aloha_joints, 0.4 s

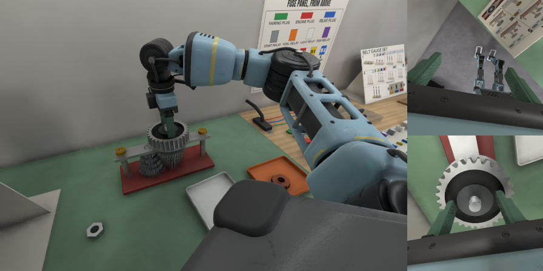R joints 131 58 -100 88 -82 94 -31, 535 -400 172, 1 -1 -100, -86 51 -1, 69. L joints 5 144 44 95 141 -95 37, 425 261 398, 0 0 -100, 0 -100 0, 110. Torso joints 426. Base. Head -54 36. Camera 155 -71 492, 48 -65 -58, -81 -59 0
[0.086, 2.514, 0.766, 1.651, 2.456, -1.652, 0.653, 1.00, 2.289, 1.019, -1.748, 1.529, -1.434, 1.645, -0.539, 0.62, 0.426, 0.000, 0.000, 0.000, -0.937, 0.624]

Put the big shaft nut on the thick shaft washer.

[0.087, 2.514, 0.766, 1.651, 2.456, -1.652, 0.653, 1.00, 2.297, 1.016, -1.743, 1.524, -1.429, 1.658, -0.541, 0.63, 0.426, 0.000, 0.000, 0.000, -0.936, 0.624]
